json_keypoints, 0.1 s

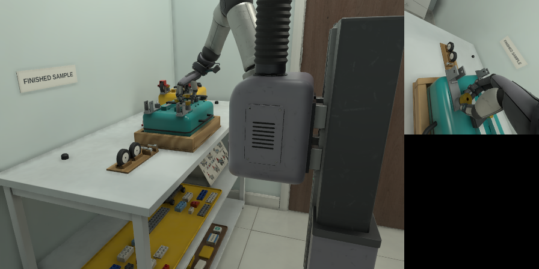R 405 -405 927, 0 1 -100, 84 54 0, 17, tips 12 23 104, 21 53 106, 4 52 105, -9 36 47. Base. Camera -30 613 1153, 33 -89 -31, -94 -34 -1
{"arm": {"points": [405.2, -405.2, 1047.2, 389.6, -414.5, 927.2, 420.7, -394.6, 927.3], "thumb": [11.9, 23.2, 104.3], "index": [20.5, 53.2, 105.6], "middle": [4.4, 52.2, 104.7], "ring": [-8.5, 36.1, 46.6]}, "base": [0.0, 0.0, 0.000]}

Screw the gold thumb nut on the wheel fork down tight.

{"arm": {"points": [404.8, -404.3, 1047.9, 394.3, -404.4, 927.9, 416.3, -404.9, 928.0], "thumb": [15.9, 36.7, 100.3], "index": [19.0, 45.7, 103.0], "middle": [5.0, 48.3, 103.2], "ring": [-8.5, 35.9, 46.9]}, "base": [0.1, -0.1, 0.000]}
